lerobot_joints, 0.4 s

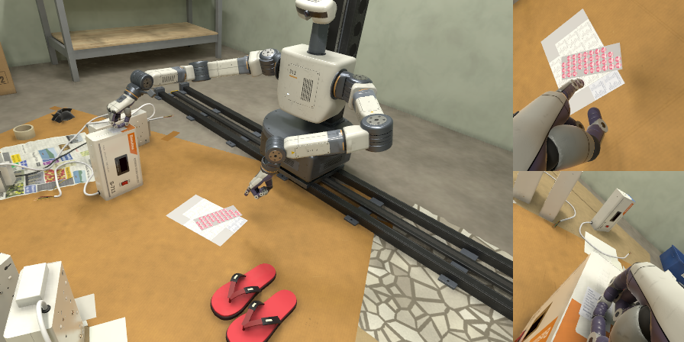R joints 66 55 -57 65 67 -48 7, 724 -467 293, 19 0 -98, 98 1 19, 0, tips 17 39 106, 20 50 108, 7 45 63, -10 42 56, -22 41 51. L joints 87 42 -104 94 92 -64 -24, 527 190 194, -11 41 -90, -24 87 43, 0, tips 33 -78 95, 26 -143 97, 5 -40 64, -10 -38 59, -22 -38 55. Torso joints 18. Base. Camera 1329 776 962, -65 -53 -55, -67 74 7
{"right_j1.pos": 65.5, "right_j2.pos": 54.9, "right_j3.pos": -56.9, "right_j4.pos": 65.0, "right_j5.pos": 67.3, "right_j6.pos": -47.6, "right_j7.pos": 6.7, "right_grip.pos": 0, "right_thumb_x.pos": 17.2, "right_thumb_y.pos": 38.6, "right_thumb_z.pos": 106.2, "right_index_x.pos": 19.6, "right_index_y.pos": 49.7, "right_index_z.pos": 107.9, "right_middle_x.pos": 6.7, "right_middle_y.pos": 45.4, "right_middle_z.pos": 62.5, "right_ring_x.pos": -10.0, "right_ring_y.pos": 42.1, "right_ring_z.pos": 56.2, "right_little_x.pos": -21.7, "right_little_y.pos": 41.5, "right_little_z.pos": 51.3, "left_j1.pos": 87.3, "left_j2.pos": 41.9, "left_j3.pos": -103.9, "left_j4.pos": 93.9, "left_j5.pos": 91.5, "left_j6.pos": -63.7, "left_j7.pos": -23.8, "left_grip.pos": 0, "left_thumb_x.pos": 32.8, "left_thumb_y.pos": -77.7, "left_thumb_z.pos": 94.9, "left_index_x.pos": 26.4, "left_index_y.pos": -143.4, "left_index_z.pos": 96.9, "left_middle_x.pos": 5.1, "left_middle_y.pos": -40.1, "left_middle_z.pos": 64.4, "left_ring_x.pos": -10.0, "left_ring_y.pos": -38.0, "left_ring_z.pos": 58.7, "left_little_x.pos": -22.2, "left_little_y.pos": -37.5, "left_little_z.pos": 54.7, "t1.pos": 18.1, "forward.pos": 0.0, "left.pos": 0.0, "turn_left.pos": 0.0}

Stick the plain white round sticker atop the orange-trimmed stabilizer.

{"right_j1.pos": 65.3, "right_j2.pos": 55.5, "right_j3.pos": -57.0, "right_j4.pos": 65.9, "right_j5.pos": 67.2, "right_j6.pos": -48.1, "right_j7.pos": 7.2, "right_grip.pos": 0, "right_thumb_x.pos": 17.2, "right_thumb_y.pos": 37.6, "right_thumb_z.pos": 106.2, "right_index_x.pos": 19.6, "right_index_y.pos": 48.7, "right_index_z.pos": 107.9, "right_middle_x.pos": 6.7, "right_middle_y.pos": 44.5, "right_middle_z.pos": 63.1, "right_ring_x.pos": -10.4, "right_ring_y.pos": 41.7, "right_ring_z.pos": 56.6, "right_little_x.pos": -21.0, "right_little_y.pos": 40.6, "right_little_z.pos": 52.0, "left_j1.pos": 87.3, "left_j2.pos": 41.9, "left_j3.pos": -103.9, "left_j4.pos": 93.9, "left_j5.pos": 91.5, "left_j6.pos": -63.7, "left_j7.pos": -23.8, "left_grip.pos": 0, "left_thumb_x.pos": 32.7, "left_thumb_y.pos": -78.1, "left_thumb_z.pos": 94.1, "left_index_x.pos": 26.4, "left_index_y.pos": -143.4, "left_index_z.pos": 96.9, "left_middle_x.pos": 5.2, "left_middle_y.pos": -39.3, "left_middle_z.pos": 64.6, "left_ring_x.pos": -10.1, "left_ring_y.pos": -38.0, "left_ring_z.pos": 58.5, "left_little_x.pos": -22.0, "left_little_y.pos": -37.5, "left_little_z.pos": 54.7, "t1.pos": 18.1, "forward.pos": 0.0, "left.pos": 0.0, "turn_left.pos": 0.0}
